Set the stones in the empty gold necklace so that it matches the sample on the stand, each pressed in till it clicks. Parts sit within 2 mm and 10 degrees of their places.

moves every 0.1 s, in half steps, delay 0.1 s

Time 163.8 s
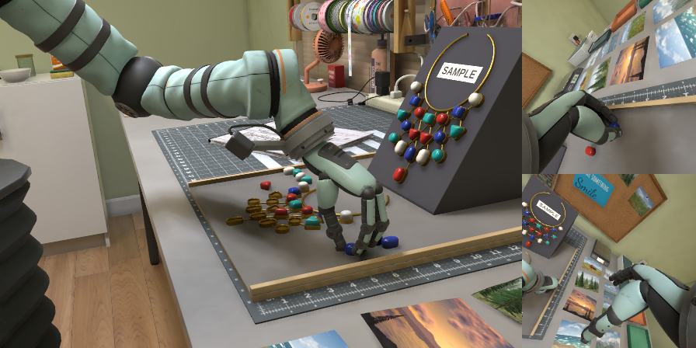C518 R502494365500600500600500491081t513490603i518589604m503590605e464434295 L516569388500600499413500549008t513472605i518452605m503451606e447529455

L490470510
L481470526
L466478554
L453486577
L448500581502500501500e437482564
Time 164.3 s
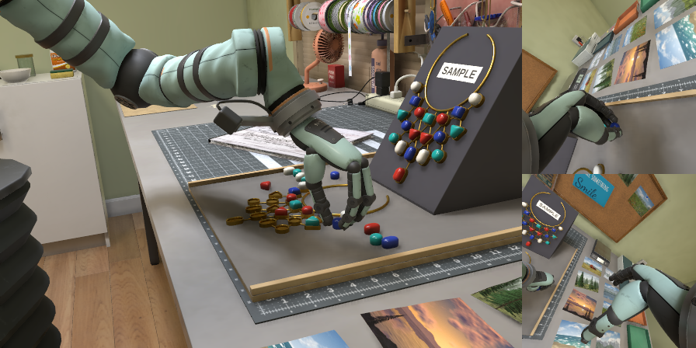C518 R502494365500600500600500491081t513490603i518589604m503590605e464434295 L512563395500600499413501549008t513473605i518452605m504451605e443526462

L452510574t500495499
L465512556
L479510534
L490506515t500495498
L496500503
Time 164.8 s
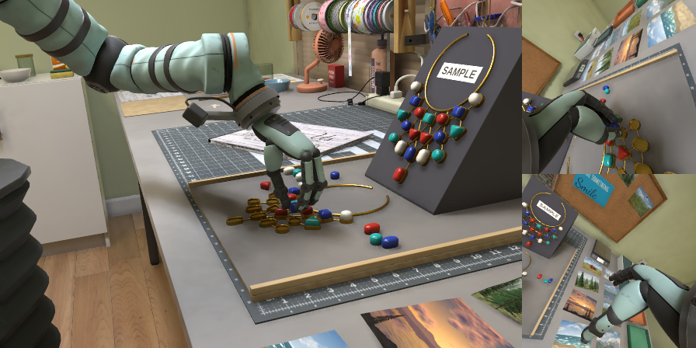C518 R502494365500600500600500491081t513490603i518589604m503590605e464434295 L502565413500600500413500549008t513473605i518452605m504451605e429522476

L498498499
hold
hold
hold
hold
L499506497
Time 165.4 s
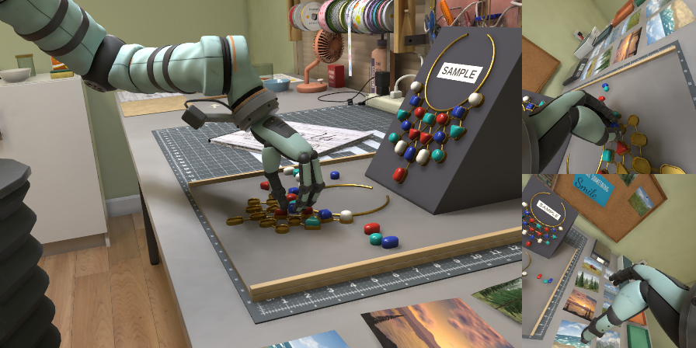C518 R502494365500600500600500491081t513490603i518589604m503590605e464434295 L502566413500600500413500549008t513472604i518452605m504451605e428522476

L499514497
L496514498
L496508498
L498502499
hold
